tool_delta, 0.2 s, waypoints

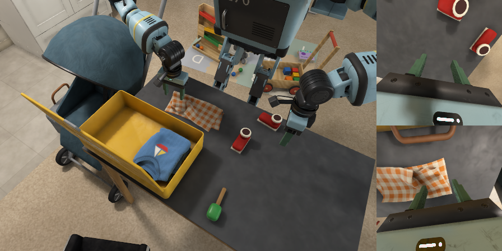R -58 740 671, 0 100 -1, -92 0 40, 61. L 323 654 414, -5 100 -8, 45 9 89, 60. Base. Camera 806, 0 82 57, 100 0 0

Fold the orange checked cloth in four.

R505487501 L500500500500500500500 B500500500
